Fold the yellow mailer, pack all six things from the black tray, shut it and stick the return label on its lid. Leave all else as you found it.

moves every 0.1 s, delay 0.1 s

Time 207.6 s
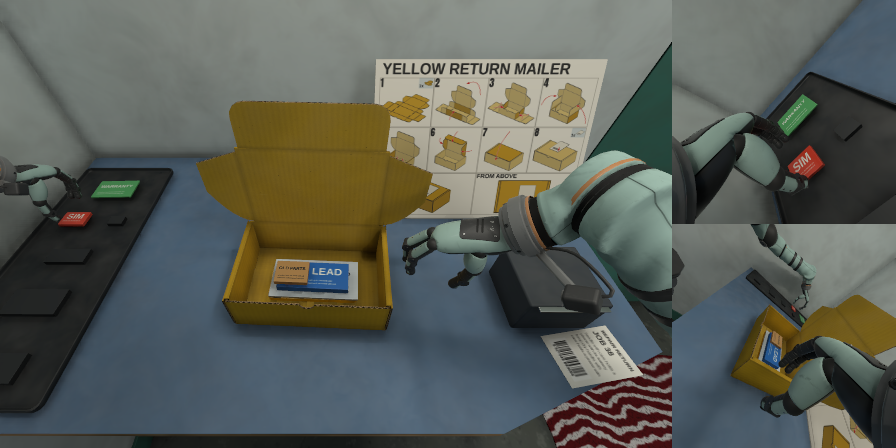C548 R534590306487599504407486534045t512511604i517568606m504568605e612589263 L368610356500600500502500400051t512492605i517429605m503429605e382573262 E500535

L502516499
L501515499
L501508499
L501501499
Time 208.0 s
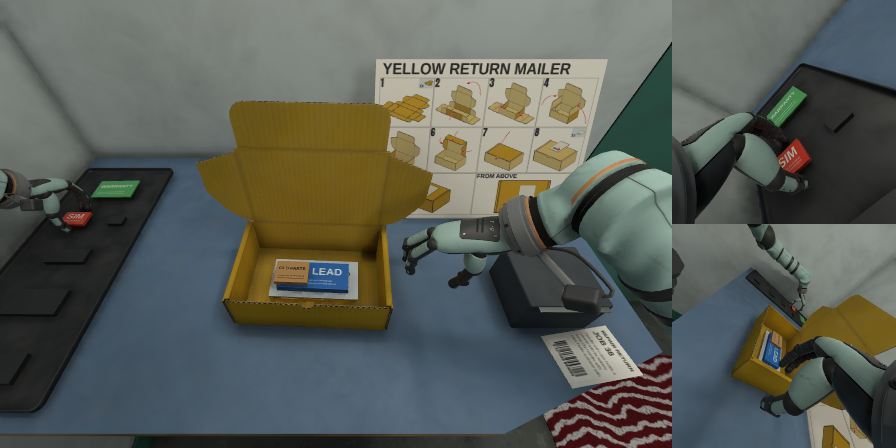C548 R534590306487599504407486534045t512511604i517568606m504568605e612589263 L368617356500600499501499400051t512492605i517429605m503429605e383576262 E500535

hold
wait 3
L500497498
hold
hold
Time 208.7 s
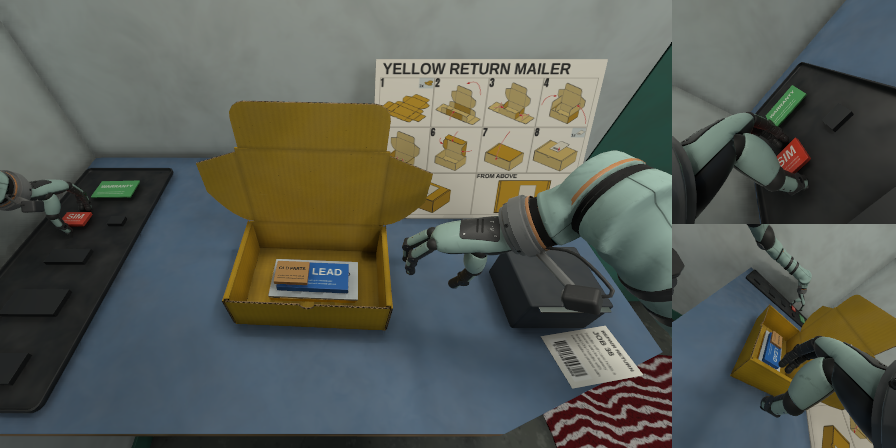C548 R534590306487599504407486534045t512511604i517568606m504568605e612589263 L368617356500600499501499400051t512492605i517429605m503429605e383576262 E500535

hold
Lt501496499i500505500m500505500
Lt501491499i500511500m500511500
Lt500489500i500512500m500512500
Lt500489500i500510500m500511500
Lt500495500m500505500
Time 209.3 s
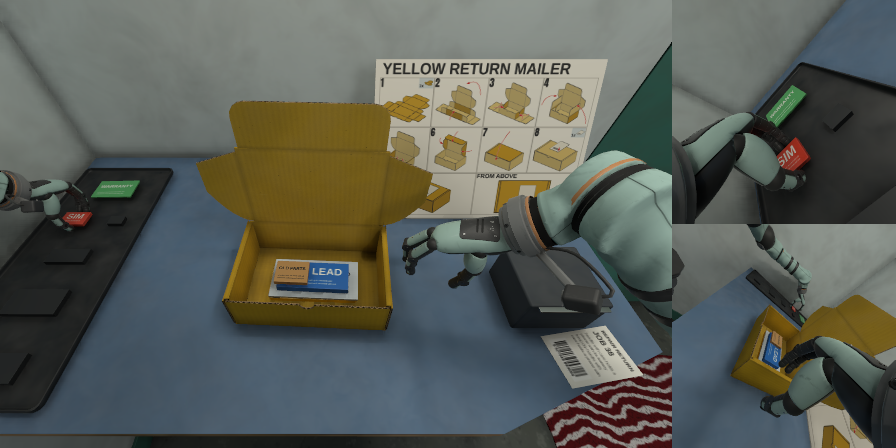C548 R534590306487599504407486534045t512511604i517568606m504568605e612589263 L368617356500600499501499400032t513484605i517440606m503440605e383576262 E500535

Lt500499499i500502499m500500499
Lt500495499i500504499m500501499
Lt501490498i500506498m500502499
Lt501489498
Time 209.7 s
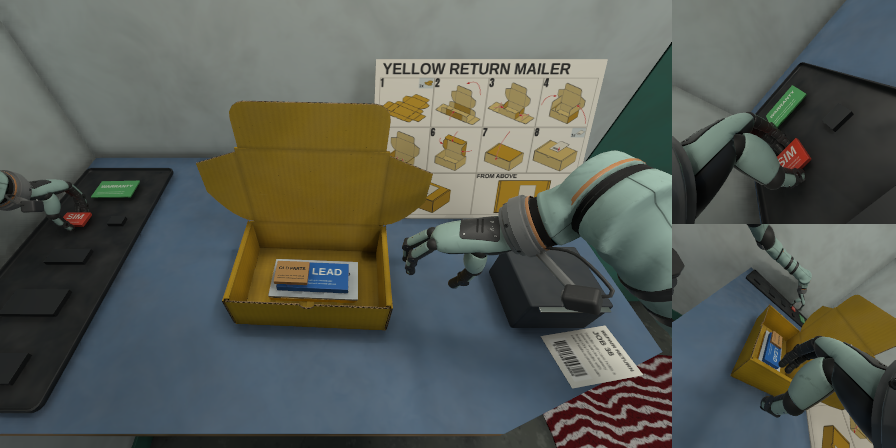C548 R534590306487599504407486534045t512511604i517568606m504568605e612589263 L368617356500600499501499400031t513484604i517441605m503440605e383576262 E500535

Lt501488498i500508498m500504499
hold
hold
hold
hold
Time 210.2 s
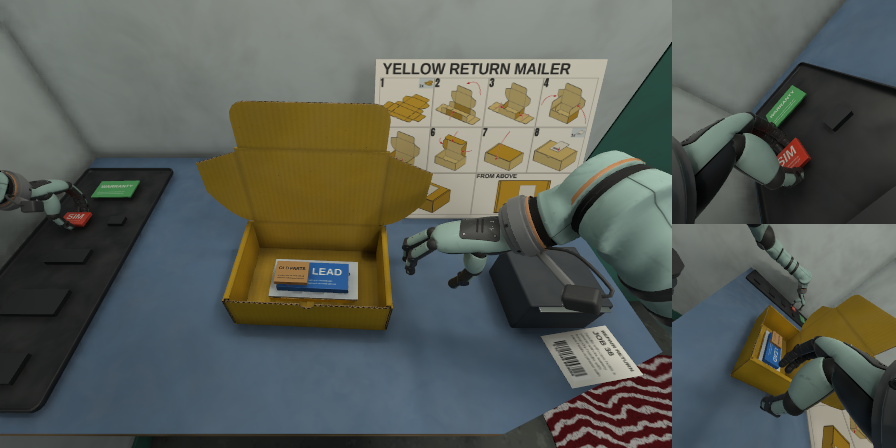C548 R534590306487599504407486534045t512511604i517568606m504568605e612589263 L368617356500600499501499400030t513483604i518441605m503441605e383576262 E500535

L500493499
L500485499
L503475498
L505466495
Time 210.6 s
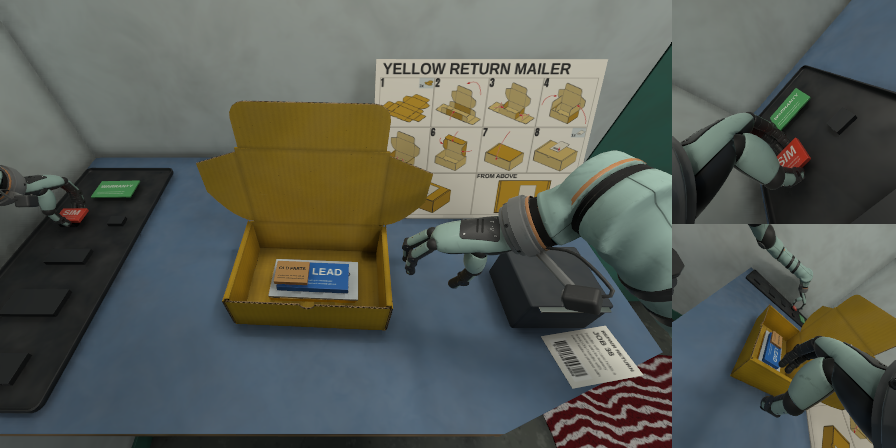C548 R534590306487599504407486534045t512511604i517568606m504568605e612589263 L369611356500600500501500400030t513483604i518441605m503441605e382573262 E500535

L513465489
L527474482500501500500
L536484475
L541489472
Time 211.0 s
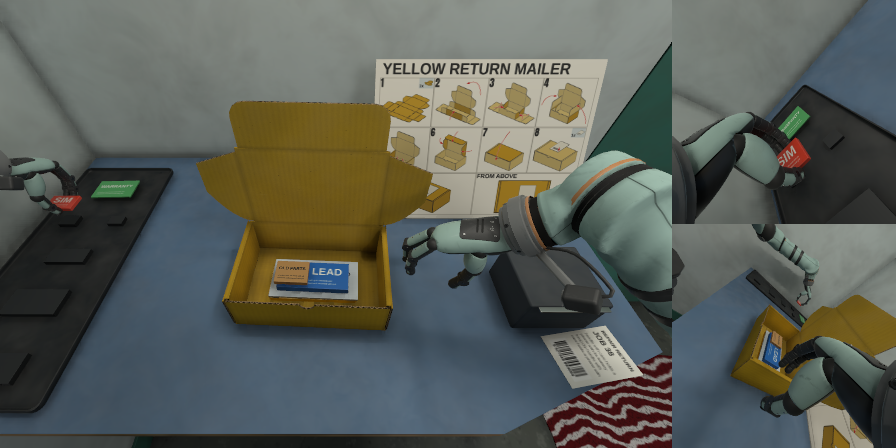C548 R534590306487599504407486534045t512511604i517568606m504568605e612589263 L379600349499600500500500400030t513483604i518441605m503441605e376569254 E500535

L542492471500501499500
L542493471
L542492471499501499500
L543492471499501499500
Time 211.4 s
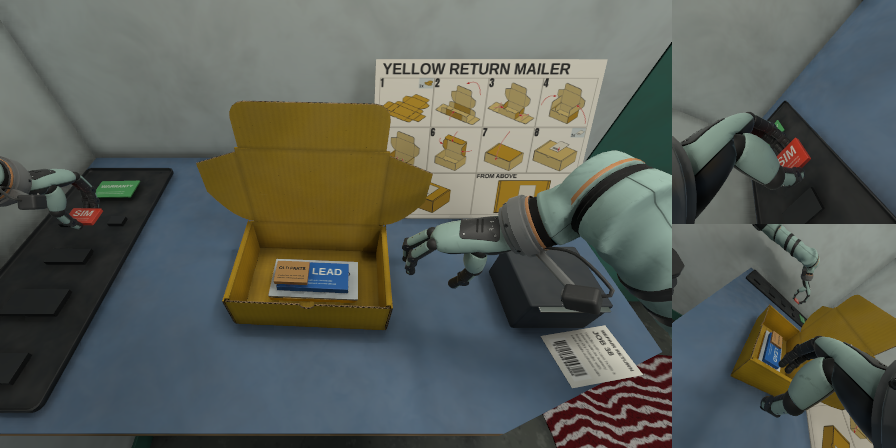C548 R534590306487599504407486534045t512511604i517568606m504568605e612589263 L397597337499600500499500400030t513483604i518441605m503441605e372565245 E500535

L543492472e498495496
L544492472499501499500
L545493475
L546495480500501499500
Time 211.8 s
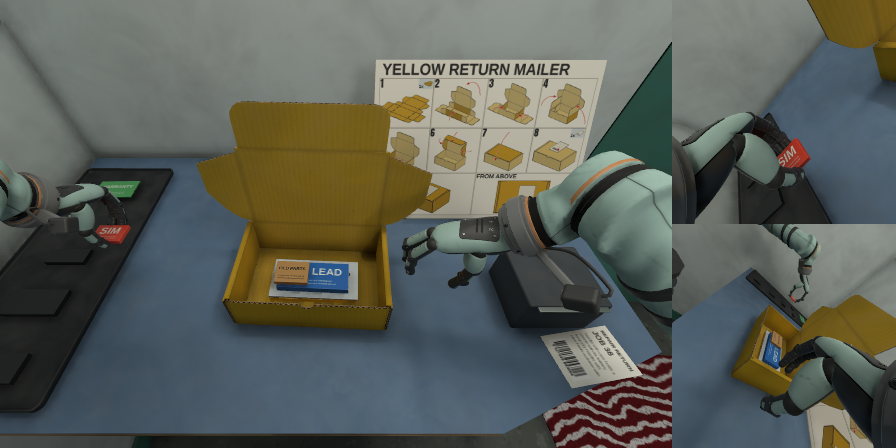C548 R534590306487599504407486534045t512511604i517568606m504568605e612589264 L417594326499600500498500400030t513483604i518441605m503441605e371562245 E500535

L547496486500502499500
L547497491
L548499495
L550500497e525516540
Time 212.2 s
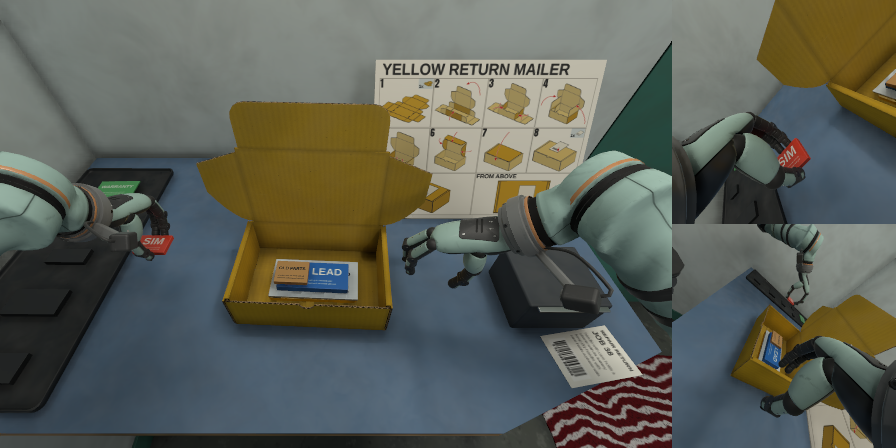C548 R534590306487599504407486534045t512511604i517568606m504568605e612589264 L437594322500600500497500400030t513483604i518441605m503441605e376565257 E500535

L551500498500501500500e530515541
L551499498e533511540
L551498498500501499500
L550499498
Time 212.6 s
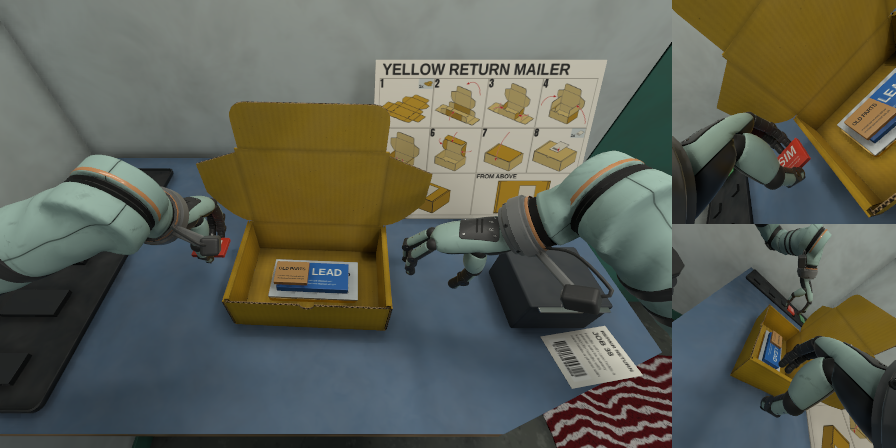C548 R534590306487599504407486534045t512511604i517568606m504568605e612589263 L460594322500600500496500400030t513483604i518441605m503441605e391569274 E500535

L550499498
L550499498
L550499497e545502526
L550499497e547502522
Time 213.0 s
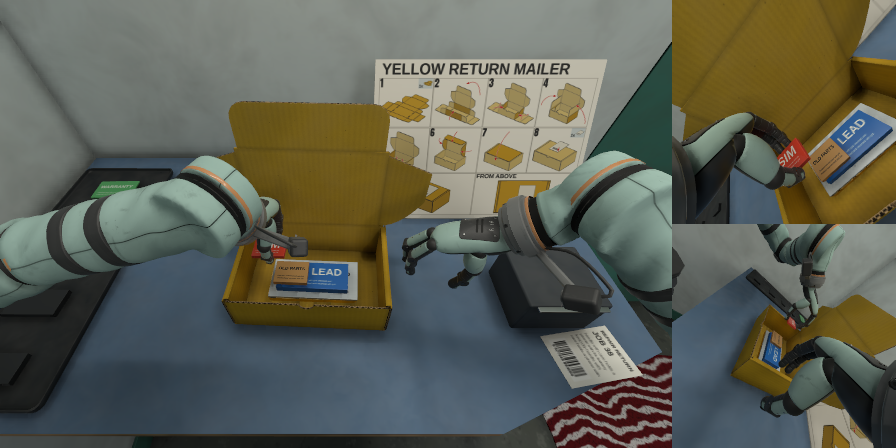C548 R534590306487599504407486534045t512511604i517568606m504568605e612589263 L482595321500600499496499400030t513483604i518441605m503441605e409569288 E500535

L545505498
L537515498
L526524498
L514530498
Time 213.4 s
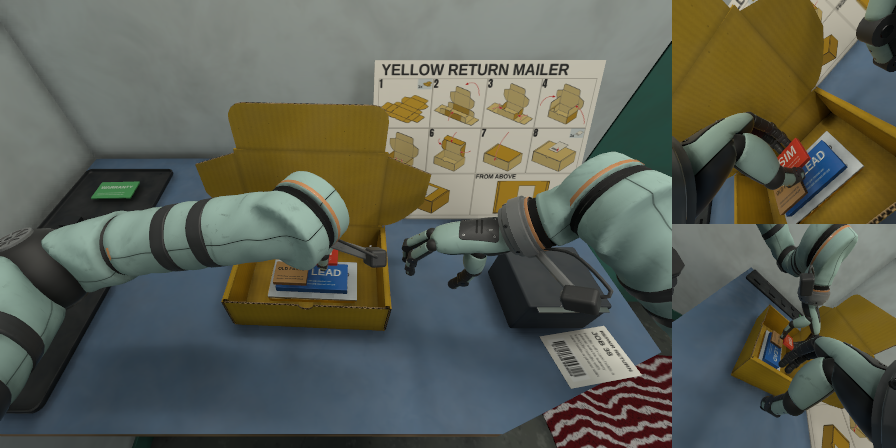C548 R534590306487599504407486534045t512511604i517568606m504568605e612589263 L499602321499600499496499400030t513483604i518441605m503441605e425573293 E500535

L505529498
L501523499
L500513499
L499505498
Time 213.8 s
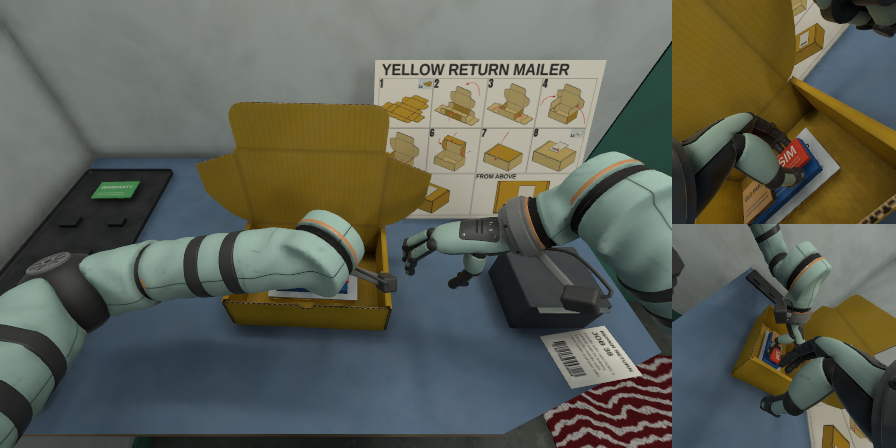C548 R534590306487599504407486534045t512511604i517568606m504568605e612589263 L501612321500600500496500400030t513483604i518442605m503441605e426580291 E500535

hold
hold
hold
L499499499
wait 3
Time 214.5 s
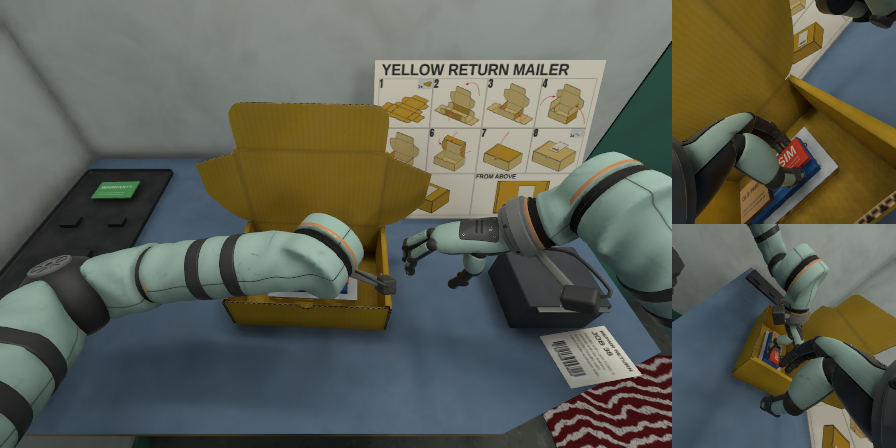C548 R534590306487599504407486534045t512511604i517568606m504568605e612590263 L501612321500600499496499400030t513483604i518442605m503441605e426580291 E500535

L499498499
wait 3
Lt501492499i499505499m500503499
Lt500498500i500501500m500501500
Lt500501500i500499500m500499500
Lt500501500i500499500m500498500
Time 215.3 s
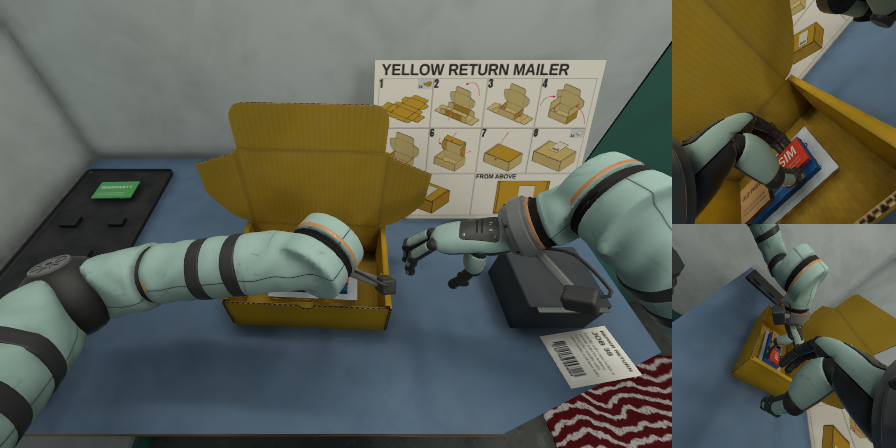C548 R534590306487599504407486534045t512511604i517568606m504568605e612590263 L501612321500600500496500400032t513485605i518441605m503440605e426580291 E500535

Lt500502500i500498500m500498500
Lt500502500i500497500m500497500
Lt500506500i500492500m500493500
Lt500510500i500488500m500488500
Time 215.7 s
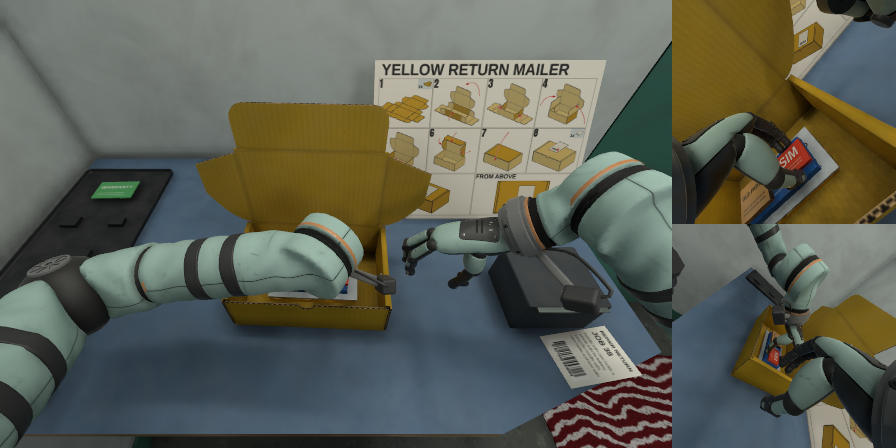C548 R534590306487599504407486534045t512511604i517568606m504568605e612590263 L501612321500600500496500400038t513487605i518437605m503436605e426580291 E500535

Lt500515500i500484500m500484500
Li500487500m500487500
hold
hold
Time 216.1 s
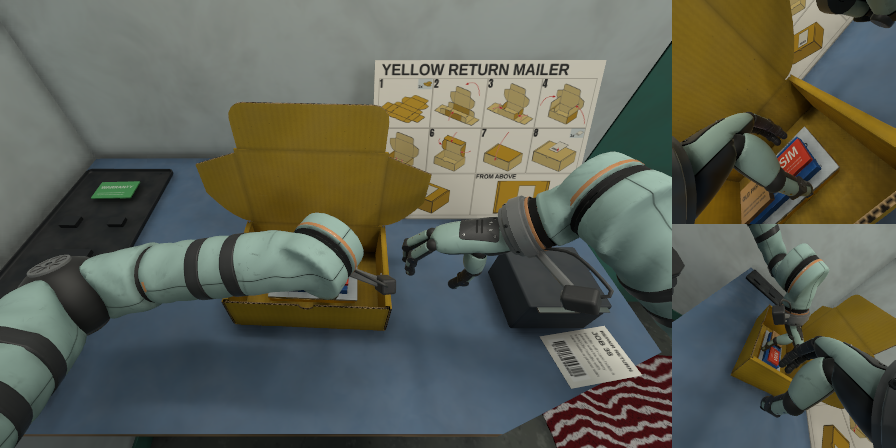C548 R534590306487599504407486534045t512511604i517568606m504568605e612590263 L501612321500600500496500400068t512501605i518420605m503421605e426580291 E500535

L500497499
L499488499
L498477499
L495467498
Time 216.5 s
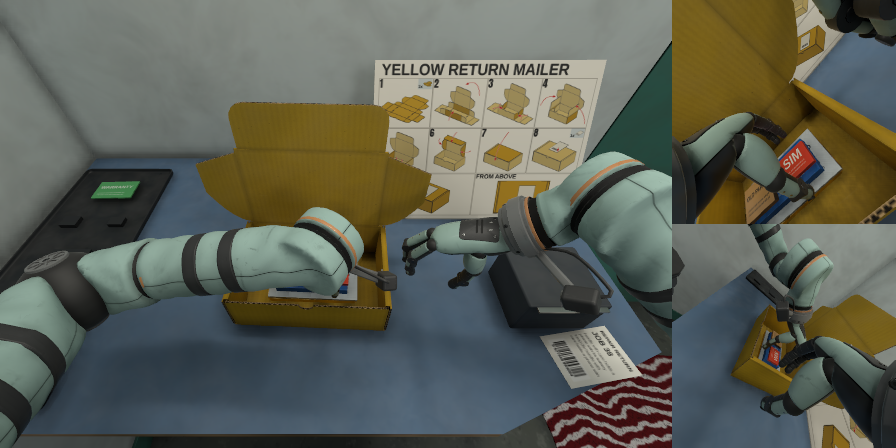C548 R534590306487599504407486534045t512511604i517568606m504568605e612590263 L501607321500600500496500400070t512502605i518420605m503420605e426577292 E500535

L489463499
L474473499
L460485499
L453492499e458501484
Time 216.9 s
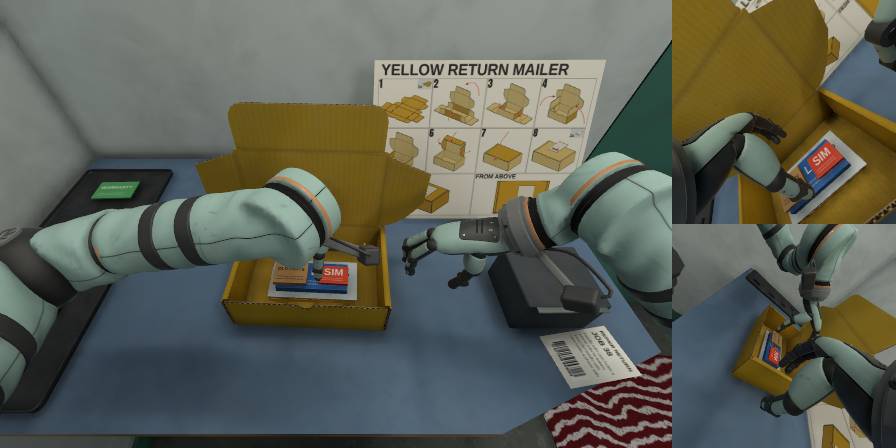C548 R534590306487599504407486534045t512511604i517568606m504568605e611590263 L490596321501600500495500400070t512502605i518420605m503420605e416569291 E500535

L450496499e456504478
L449497499e456502474
L449496499e457500471
L450497499e460499468
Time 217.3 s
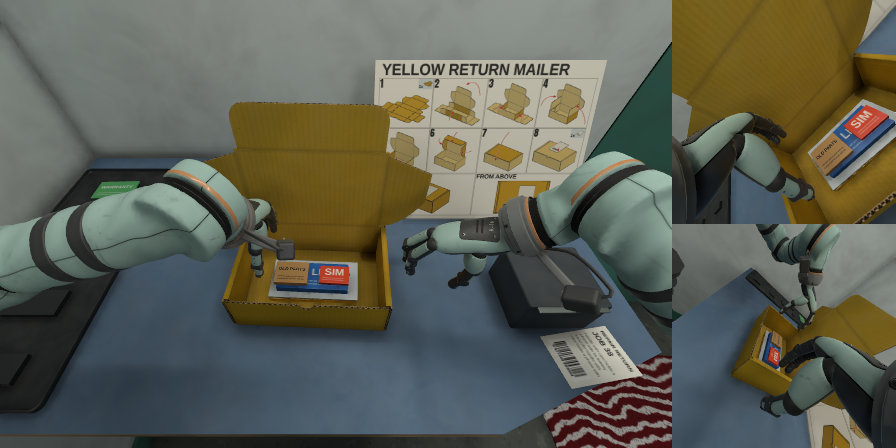C548 R534590306487599504407486534045t512511604i517568606m504568605e612589263 L468594321501600500495500400070t512502605i518420605m503420605e397569280 E500535

L450497498500499501500e463497465
L450497497500497501500
L450498495500496501500
L451499493500494500500
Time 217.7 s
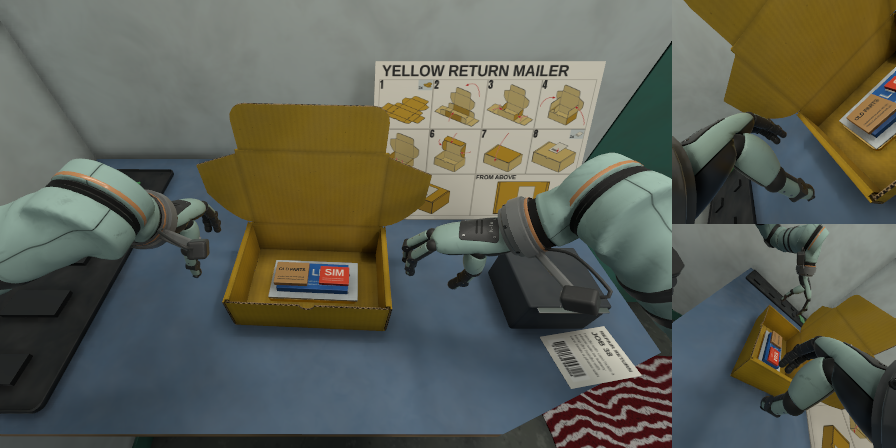C548 R534590306487599504407486534045t512511604i517568606m504568605e612590263 L446594320500600500499500400070t512502605i518420605m503420605e380566263 E500535

L451499492500492500500
L451498492499492501500e477482460
L452498491499492501500e482479461
L451499491500491500500e485473458
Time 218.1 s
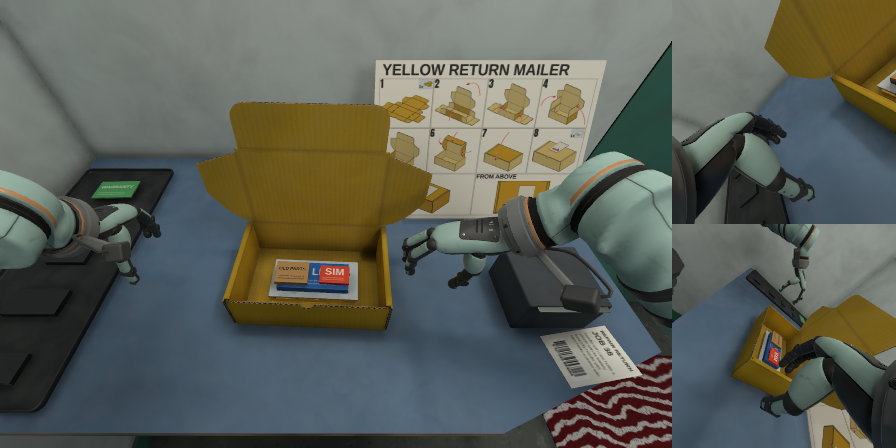C548 R534590306487599504407486534045t512511604i517568606m504568605e612589263 L424593316500600500510500401070t512502605i518420605m503420605e370557244 E500535

L450499491500491500500e490466460
Re498500500 L451499490500491501500e495467464
Re499501502 L452499490500492501500e496487468
Re500501502 L452499491500492501500e496515471
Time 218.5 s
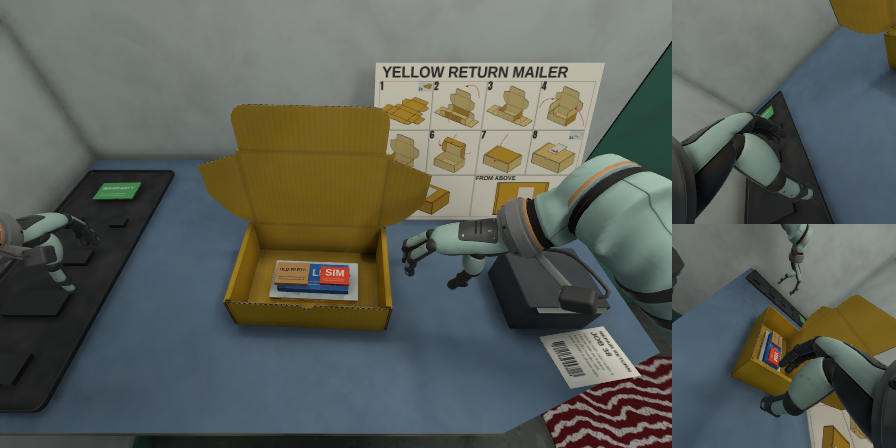C548 R534590306487599504407486534045t512511604i517568606m504568605e612590264 L403594313500600500523500403070t512502605i518420605m503420605e367546228 E500535

L455499491499492500500
L473500493499495500500
hold
L500499498
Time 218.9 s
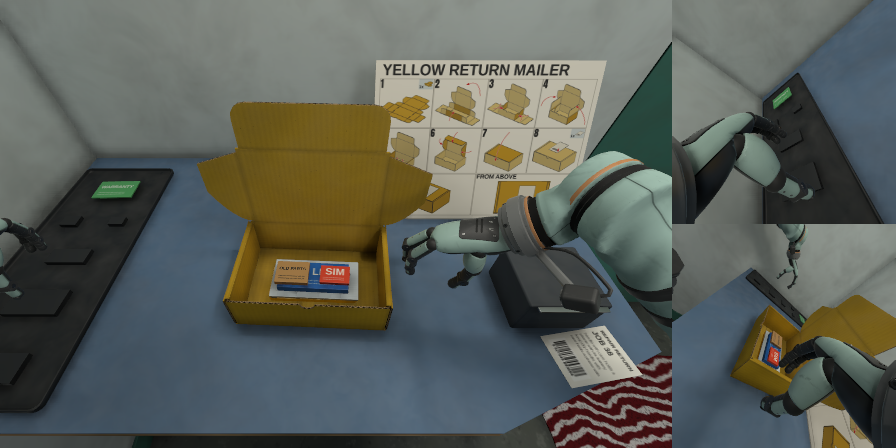C548 R534590306487599504407486534045t512511604i517568606m504568605e612590264 L391594311501600500530500405070t512502605i518420605m503420605e366553220 E500535

L501498499
B500500498
B503501488
B506502470
